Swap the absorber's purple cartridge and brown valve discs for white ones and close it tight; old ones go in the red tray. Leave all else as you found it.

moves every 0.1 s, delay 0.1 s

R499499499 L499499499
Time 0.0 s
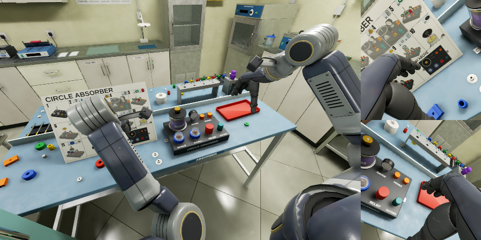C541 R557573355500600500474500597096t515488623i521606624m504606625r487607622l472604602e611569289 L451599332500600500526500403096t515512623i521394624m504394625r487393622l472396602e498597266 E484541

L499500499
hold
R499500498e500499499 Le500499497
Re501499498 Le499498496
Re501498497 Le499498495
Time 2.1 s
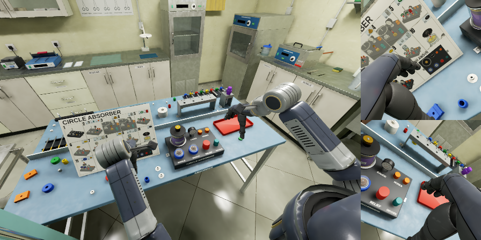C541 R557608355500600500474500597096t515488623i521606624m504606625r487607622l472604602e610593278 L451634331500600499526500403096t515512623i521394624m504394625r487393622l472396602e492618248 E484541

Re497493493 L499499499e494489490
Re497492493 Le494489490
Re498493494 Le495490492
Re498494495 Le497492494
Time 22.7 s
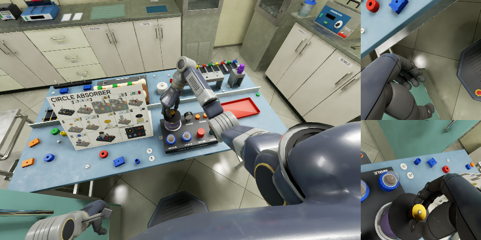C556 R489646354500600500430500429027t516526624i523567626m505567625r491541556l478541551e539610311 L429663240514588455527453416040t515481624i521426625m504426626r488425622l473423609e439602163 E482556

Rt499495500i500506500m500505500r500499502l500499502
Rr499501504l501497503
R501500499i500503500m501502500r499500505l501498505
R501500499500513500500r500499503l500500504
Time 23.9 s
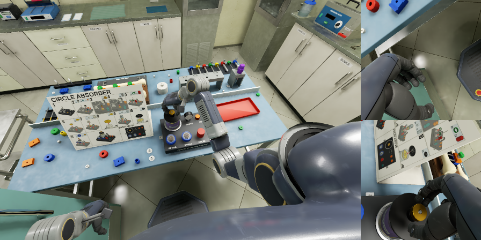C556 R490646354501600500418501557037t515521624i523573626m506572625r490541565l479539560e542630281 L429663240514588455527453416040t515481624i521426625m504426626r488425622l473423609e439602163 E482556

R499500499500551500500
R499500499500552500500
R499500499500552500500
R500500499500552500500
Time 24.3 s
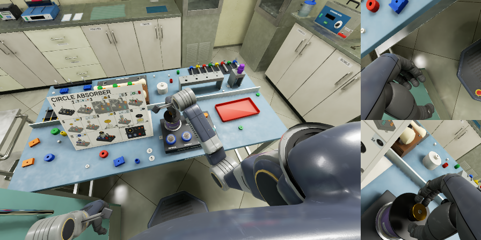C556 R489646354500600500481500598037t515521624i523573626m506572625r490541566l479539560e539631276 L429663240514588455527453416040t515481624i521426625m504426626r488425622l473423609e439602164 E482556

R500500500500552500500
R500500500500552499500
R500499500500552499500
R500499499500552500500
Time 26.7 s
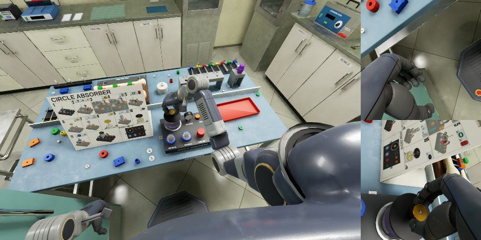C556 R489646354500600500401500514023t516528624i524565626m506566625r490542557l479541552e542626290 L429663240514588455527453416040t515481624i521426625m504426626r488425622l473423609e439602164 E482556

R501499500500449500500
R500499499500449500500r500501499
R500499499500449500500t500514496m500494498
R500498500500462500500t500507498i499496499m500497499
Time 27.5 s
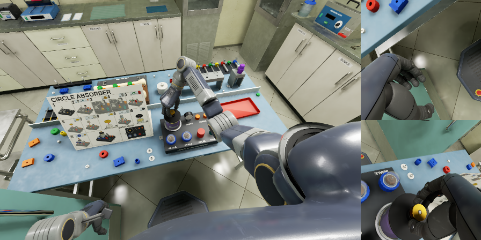C556 R489646355500600500431500427028t516525624i524567626m506568625r490542557l478541551e538610311 L429663240514588455527453416040t515481624i521426625m504426626r488425622l473423609e439602163 E482556

R501500499500534500500t499495500i500506500m500504500r500500502l500499501
R502501498500548500500t499497500r500498503l501498505
R501500498500552500500r500499506l500499504
R500499498500552500500l500499503
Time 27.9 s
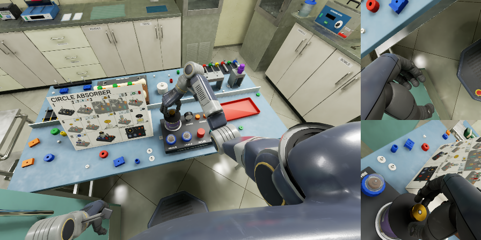C556 R489646354500600500402500482036t515521624i524573626m506572625r490540561l478540555e542622298 L429663240514588455527453416040t515481624i521426625m504426626r488425622l473423609e439602163 E482556

R500499499500551500500r500500502l500500502
R500499499500551500500r500500502
R500500499500551500500r500500502l501500502
R500500499501552500500r500500502
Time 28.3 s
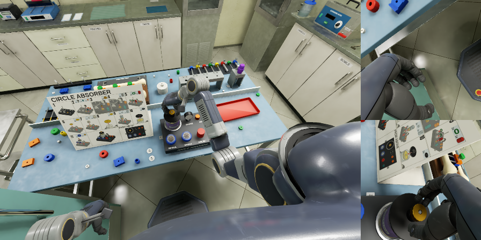C556 R489646354500600499417501556037t515521624i524573626m506572625r490540564l478539557e542630281 L429663240514588455527453416040t515481624i521426625m504426626r488425622l473423609e439602164 E482556

R500499499501552500500r500500502l500500502
R500499499500551500500l500500502
R499500499500551500500
R499500499500552500500
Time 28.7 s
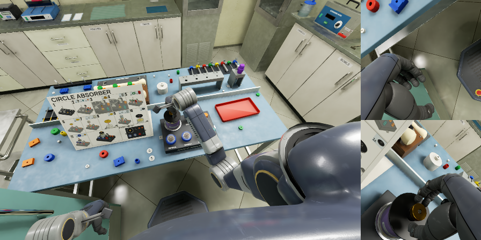C556 R489646354500600500479500598037t515521624i524573626m506572625r490540566l478539559e539632276 L429663240514588455527453416040t515481624i521426625m504426626r488425622l473423609e439602164 E482556

R500500500500552500500
R500500500500552499500
R500499500500552499500
R500499500500552500500
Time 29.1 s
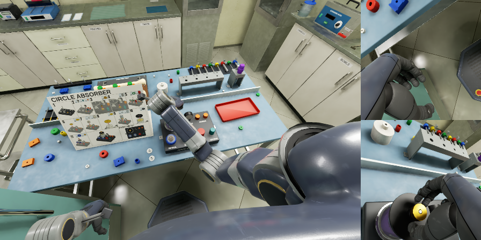C556 R489646355500600500554500584037t515521624i524573626m506572625r490540566l479539559e528627283 L429663240514588455527453416040t515481624i521426625m504426626r488425622l473423609e439602164 E482556

R501499499499552500500i499497499m500499500
R501499499499538500500t500505500i499493499m500495500
Ri500494500
R502499499500502500500i500496500m500495500
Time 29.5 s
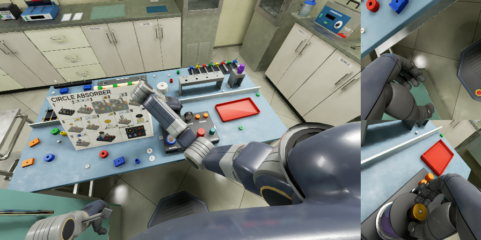C556 R489646355500600500589500545029t515525624i524568625m506569625r490540566l479539559e517620290 L429663240514588455527453416040t515481624i521426625m504426626r488425622l473423609e439602163 E482556

Rt500504500i500501500m500499500
hold
R500500499t500499500i500499500m500499500
Rt500505499i500495500m500496499r500500499l500500499
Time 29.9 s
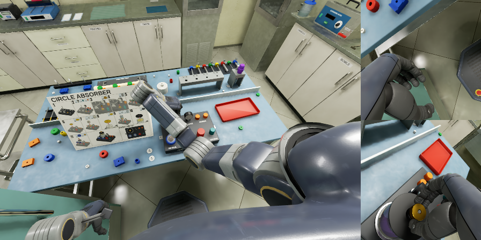C556 R489646355500600500589500545027t515527624i524569625m506568626r490540566l479539559e517620290 L429663240514588455527453416040t515481624i521426625m504426626r488425622l473423609e439602163 E482556

R501500500500487500500t501512497i499492499m500493498r500500497l501500497
R501500499500466500500t501516495i499491497m500491496
R501500499500453500500r500500497l501501497
R501499499500449500500t501516496i499491498m500491497r500500497
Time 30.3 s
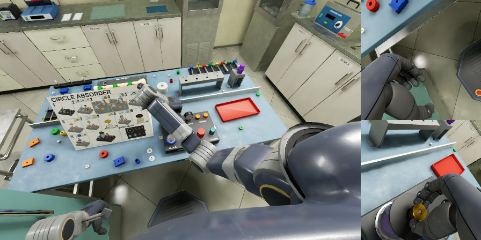C556 R489646355500600499563500578022t516529624i524566625m506566625r490540563l479540556e526626285 L429663240514588455527453416040t515481624i521426625m504426626r488425622l473423609e439602163 E482556

R501499499500449501500r500500497l500500498
R501499499500449501500r500500497l500500498
R500500499501449500500t501516495r500500497l500500498
R500500499501449500500
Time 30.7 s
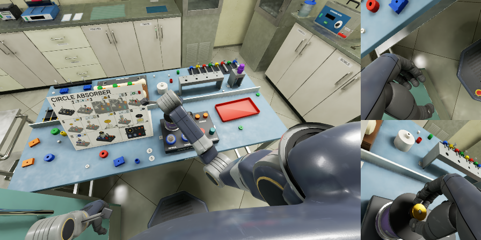C556 R489646355500600499491501600022t515528624i524565626m506566625r490540559l479540554e537631276 L429663240514588455527453416040t515481624i521426625m504426626r488425622l473423609e439602164 E482556

R501499499500449500500r500501498l500501498
R500500499500449500500
R500500499500449500500
R500499499500448500500r500501499l500501499
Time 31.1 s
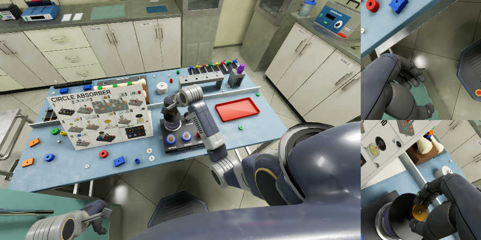C556 R489646355501600500425501566022t516528624i524565626m506565625r490541557l478541552e541631279 L429663240514588455527453416040t515481624i521426625m504426626r488425622l473423609e439602164 E482556

R500499499500448501500
R500499499500449501500
R500499499500449500500r499501499
R500499499500449500500
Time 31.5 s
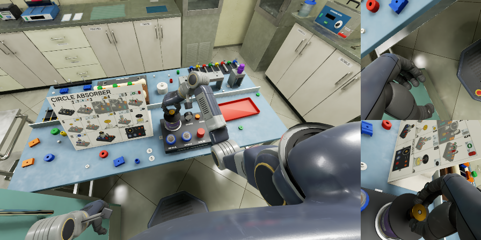C556 R489646355501600500400501494022t516528624i524565626m506565625r490542557l478542551e541623295 L429663240514588455527453416040t515481624i521426625m504426626r488425622l473423609e439602163 E482556

R500499499500449501500
R500499499500449501500i499493498m500493498r500501499
R500499499500462500500t500508498i499497499m500497499
R500499499500482500500t500499500i499500500m500500499r500499500
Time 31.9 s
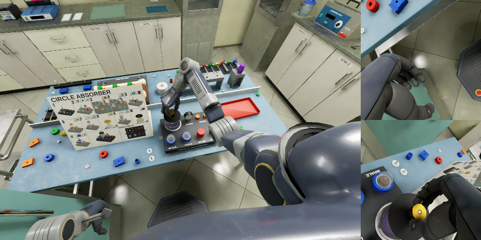C556 R489646354500600500427500432023t516528624i524565626m506565625r490543556l478542551e538611310 L429663240514588455527453416040t515481624i521426625m504426626r488425622l473423609e439602163 E482556

R500499498500494500500t500498500i500501500m500501500r500499500
R501499499500498500500t499497500i500502500m500503500
R501500499501512500500t499497500i500504500m500504500
R500500499501534500500t499496500i500507500m500505500r500499502l500499502
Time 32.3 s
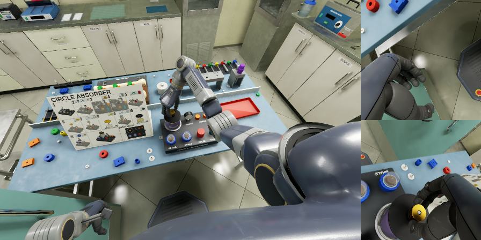C556 R489646355500600500426500433029t516524624i524568626m506568625r490542556l478542551e539611310 L429663240514588455527453416040t515481624i521426625m504426626r488425622l473423609e439602163 E482556

R501500499500548500500i500505500m500504500r500499506l500499503
R501499498500551500500r500499505l501498506
R501500498500551500500l500499504
R500500499500552500500r500500502l500500503
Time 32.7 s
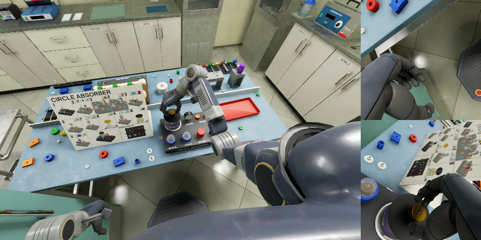C556 R489646354501600500400501500037t516521624i524573626m506572625r490540561l478540556e541624294 L429663240514588455527453416040t515481624i521426625m504426626r488425622l473423609e439602163 E482556

R500500499500552500500r500500502l500500502
R500499499501552500500r500500502
R500499499501551500500r500500502
R500499499500551500500r500500502l501500501
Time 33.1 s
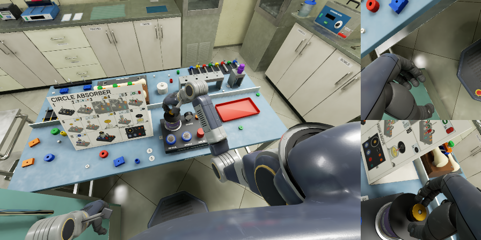C556 R489646355501600500429500571037t516521624i524573626m506572625r490540564l478540558e541631278 L429663240514588455527453416040t515481624i521426625m504426626r488425622l473423609e439602164 E482556

R499500499500552500500r500500502
R499500499500552500500
R500500499500551500500l500499501
R500500500500552500500
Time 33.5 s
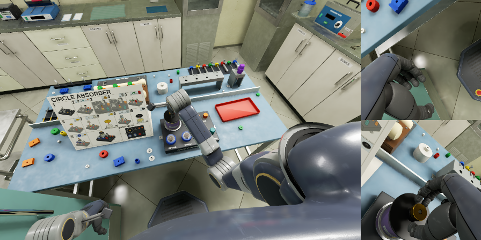C556 R489646354500600500499500600037t516521624i524573626m506572625r490540566l479539559e536631277 L429663240514588455527453416040t515481624i521426625m504426626r488425622l473423609e439602164 E482556

R500500500500552499500
R500499500500552499500
R500499500500552500500
R500499499500552500500t499501500i500498500m500499500
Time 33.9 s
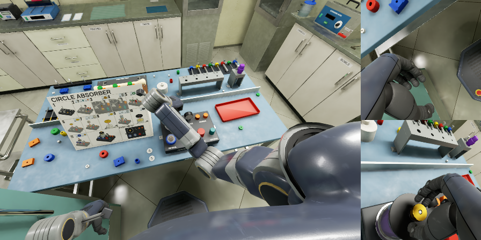C556 R489646355500600500569500572037t516521624i524573626m506572625r490540566l479539560e524625286 L429663240514588455527453416040t515481624i521426625m504426626r488425622l473423609e439602164 E482556

R501499499500538499500t499505500i500494500m500495500
Rt500505500i500494500
Rt500504500i500493500m500495500
R502499499500497501500t500504500i500493500m500501500
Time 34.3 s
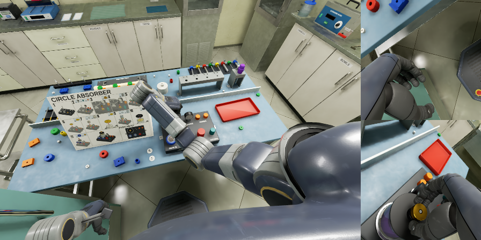C556 R489646355501600500589499545027t515526624i524567626m506568625r490540566l479539560e517620290 L429663240514588455527453416040t515481624i521426625m504426626r488425622l473423609e439602163 E482556

R501499499500484501500t500504500i500499499m500501500
R500500499500465500500t500501500i499496499m500499500
R501500498500453500500t500507498i499493498m500495499r500500499l500500499
R502500498500450500500t501513496i498490497m500492497r500500497l501500497
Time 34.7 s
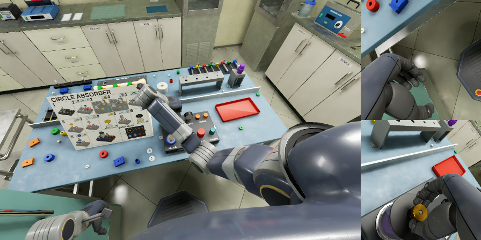C556 R489646355500600500561500579024t515527624i524565626m506568626r490540566l478539560e526626284 L429663240514588455527453416040t515481624i521426625m504426626r488425622l473423609e439602163 E482556

R501499498500449500500t501516495i498489497m500491497
R501499499500449500500r500500497l501501497
R501499499500449500500r500500497l501501497
R501499499500449501500
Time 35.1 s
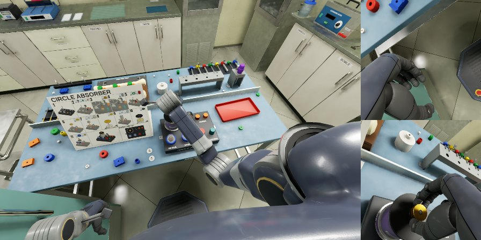C556 R489646354501600499490501599022t516528624i524564626m506566625r490540562l479540556e537631276 L429663240514588455527453416040t515481624i521426625m504426626r488425622l473423609e439602163 E482556

R501499499500449501500r500500497l500500498
R502499499500449501500
R501499500500449501500r500501497l500500498
R501499500500449500500
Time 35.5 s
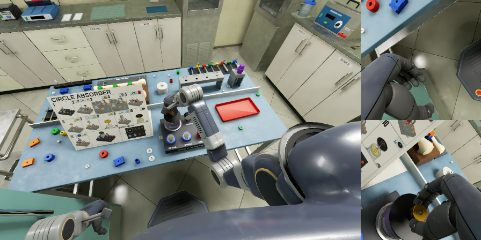C556 R489646354500600499424501565022t515528624i524563626m506566625r490540559l479540553e540630280 L429663240514588455527453416040t515481624i521426625m504426626r488425622l473423609e439602164 E482556

R501499500500449500500
R501499500500449501500i499491498m500494498r499501499l500501499
R501499500500449501500
R501499500500449500500
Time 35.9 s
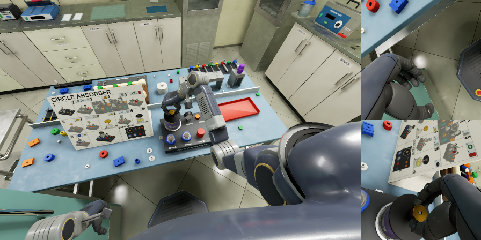C556 R489646354500600500400500494022t516527624i524563626m506566625r490542557l478541552e541624295 L429663240514588455527453416040t515481624i521426625m504426626r488425622l473423609e439602164 E482556

R500499500500449500500t499517495i498492497r500501499l500501499
R500499500500449500500t499516496
R500499500500462500500t499508498i499496499m500497499
R500499500500482500500t500499500i501500500m500501500r500499501l500499501
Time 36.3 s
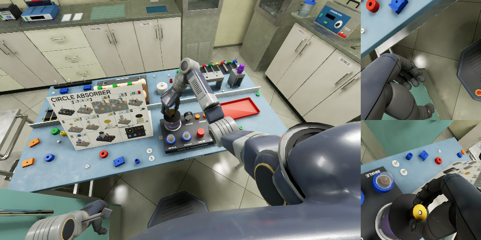C556 R489646354500600500427500432023t516527624i524564626m506566625r490542556l478542551e538612310 L429663240514588455527453416040t515481624i521426625m504426626r488425622l473423609e439602163 E482556

R500499499500494499500t500498500i500501500m500502500
R500499499t500497500i500502500m500503500
Rt500497500i500503500m500504500
Rt499495500i500509500m500504500r500500502l501500502
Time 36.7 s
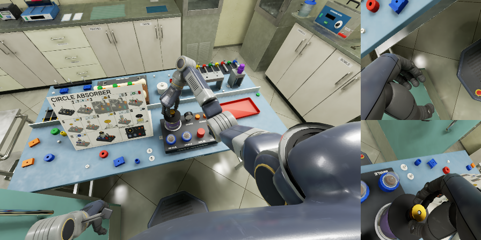C556 R489645354500600500431500428029t516524624i525567626m506569625r490541557l478541552e538610311 L429663240514588455527453416040t515481624i521426625m504426626r488425622l473423609e439602163 E482556

Rt499497500i499507500m500503500l501499504
Rr500499506l500499503
R501500499500514500500i499500499r500499504l501498503
R500500499500535500500r500500504l501499503
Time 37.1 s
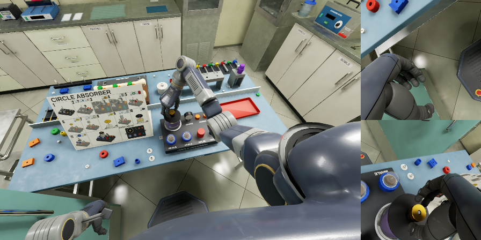C556 R489646354500600500425500434037t516521624i524573626m507572625r490540562l478539556e538612309 L429663240514588455527453416040t515481624i521426625m504426626r488425622l473423609e439602163 E482556

R501499498500548500500r500500502
R501499498501551500500r500500502
R501499499501552500500r500500502l500500501
R500499499500552500500l500500501
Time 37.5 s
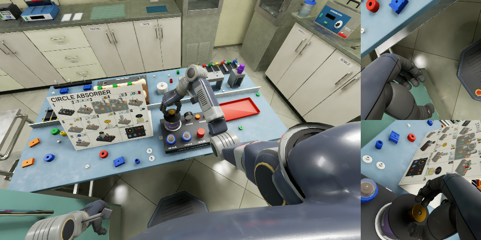C556 R489646355501600500400501503037t516521624i523573625m506572625r490540565l479539558e541625293 L429663240514588455527453416040t515481624i521426625m504426626r488425622l473423609e439602163 E482556

R500500499500551500500
R500500499500551500500
R500499499500552500500
R500499499500552500500
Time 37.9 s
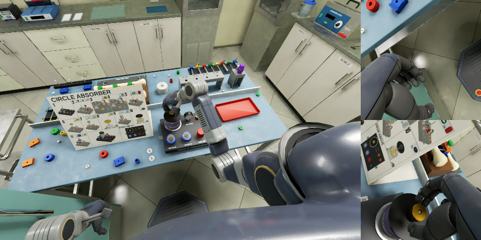C556 R489646355501600499431501572037t516521624i523573625m506572625r490540566l479539559e541631278 L429663240514588455527453416040t515481624i521426625m504426626r488425622l473423609e439602164 E482556

R500500499501552500500
R500500499501552500500
R499500499500551500500
R499500500500552500500
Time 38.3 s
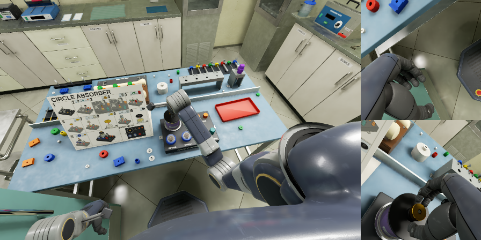C556 R489646355499600500501500600037t516521624i523573625m506572625r490540566l479539559e536631277 L429663240514588455527453416040t515481624i521426625m504426626r488425622l473423609e439602164 E482556

R500500500500552499500
R500499500499552499500
R500499499499550500500
R501499499500547500500
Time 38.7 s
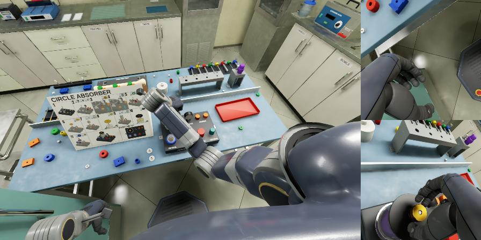C556 R489646355500600500570500571037t516521624i523573625m506572625r490540566l479539559e523625286 L429663240514588455527453416040t515481624i521426625m504426626r488425622l473423609e439602164 E482556

R501499499500538500500t499505500i500496500m500495500
R501499499500520500500
Ri500496500m500495500
R502499499500498500500t500504500i500496500m499500500
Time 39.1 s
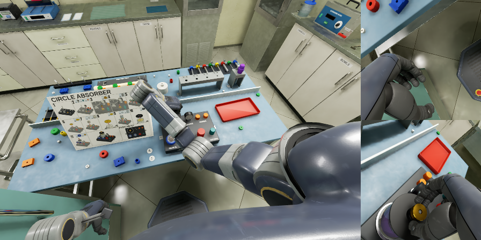C556 R489646355500600500591500542028t515525624i523569625m507568625r490540566l479539559e516620290 L429663240514588455527453416040t515481624i521426625m504426626r488425622l473423609e439602163 E482556

R501499499500491500500m500501500
R501500499499473500500t500501500i500496500
R501500499499457500500t500503499i500499500m500497499
R502500499500450500500t501509498i499497499m500494498r500500498l500501498
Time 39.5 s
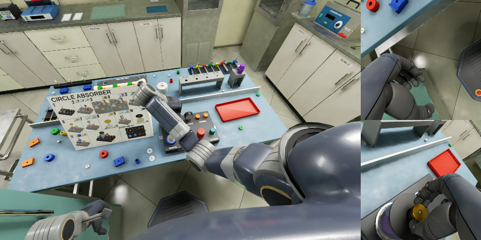C556 R489646355500600499569500572026t515527624i524566625m506569625r490540566l479539559e524625285 L429663240514588455527453416040t515481624i521426625m504426626r488425622l473423609e439602163 E482556

R502499498501449500500t501515496i499494498m500492497r500500497l501500497
R501499498500449500500t501516496i499493498m500492498r500500497l501501497
R501499499500449500500t499515496i499492498r500500497l501501497
R501499500500448501500r500500497
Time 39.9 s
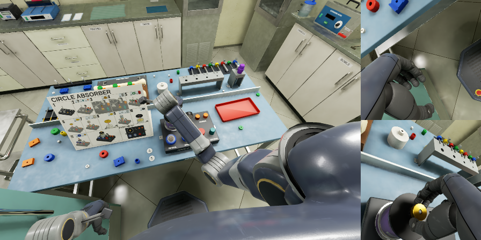C556 R489646354501600499499501600023t516529624i523566625m506567625r490540562l479540555e536631277 L429663240514588455527453416040t515481624i521426625m504426626r488425622l473423609e439602164 E482556

R502499500500449501500r500500497l500500498
R502499500501449501500r500500497l500500498
R501499500500449501500
R501499500500449500500r500501497l500501498
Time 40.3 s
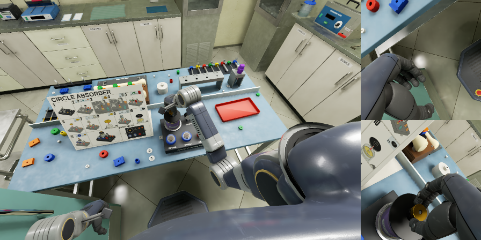C556 R489645354500600500430500571023t516528624i523565625m506567625r490540559l479540553e540631278 L429663240514588455527453416040t515481624i521426625m504426626r488425622l473423609e439602164 E482556

R501499500500448500500
R501499500500448500500
R501499501499449501500t499516495r499501499l500501499
R500499501499449500500
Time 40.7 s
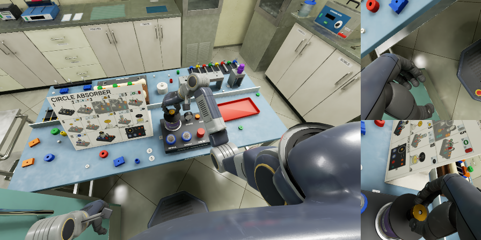C556 R489646354500600500400500502023t516528624i523565625m506567625r490541557l478541551e541625293 L429663240514588455527453416040t515481624i521426625m504426626r488425622l473423609e439602164 E482556

R500499500500448500500
R500499500499448500500i500494498r500501499
R500499500499455500500t499511497i500496499m500495498
R500498500499473500500t500502500i500499500m500499500r500500501
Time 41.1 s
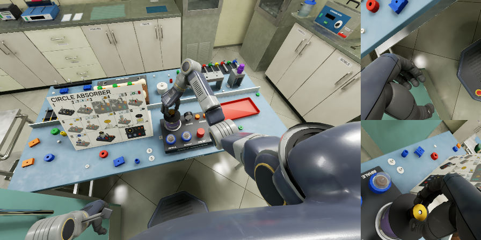C556 R489646355500600500424500435023t516528624i524565625m507567625r490542556l478542551e538612309 L429663240514588455527453416040t515481624i521426625m504426626r488425622l473423609e439602163 E482556

R499498499500489500500t500499500i499501500m500501500r500499500
R500499499500496499500t499497500i499502500m500502500
R500499499500505499500t499497500i499503500m500504500
R500499499500525499500t499495500i500505500m500505500r500500501l500500501
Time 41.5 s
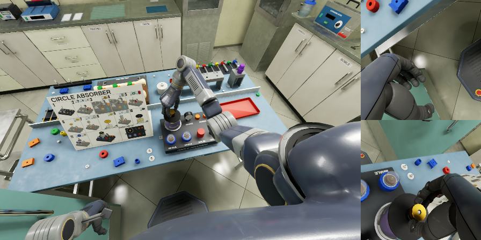C556 R489645355500600501429500430029t516525624i523568625m507569625r490542556l478542551e538611310 L429663240514588455527453416040t515481624i521426625m504426626r488425622l473423609e439602163 E482556

R501500498500543500500t499496500r500499502l500499504
R502500498500551500500r500499506l501497504
R501499498500552500500r500499504l500499504
R501499499500552500500l500500503
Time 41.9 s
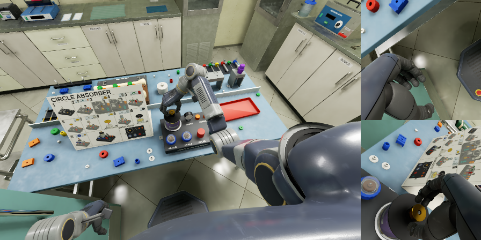C556 R489645354501600500400501493036t516521624i523572625m507573625r490540561l478539555e541623295 L429663240514588455527453416040t515481624i521426625m504426626r488425622l473423609e439602163 E482556

R500499499500552501500r500501504l500500503
R499499499500552501500
R500500499500552500500l501500502
R500500499500551500500r500500502
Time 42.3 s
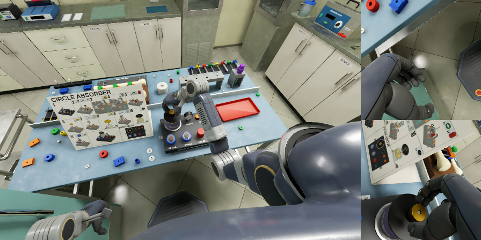C556 R489645355500600500425500566037t516521624i523572625m507573625r490541565l478540558e541631279 L429663240514588455527453416040t515481624i521426625m504426626r488425622l473423609e439602164 E482556

R499499498500551500500l501500501
R499499499500552500500r500499501
R500500500500552500500
R500500500500552499500
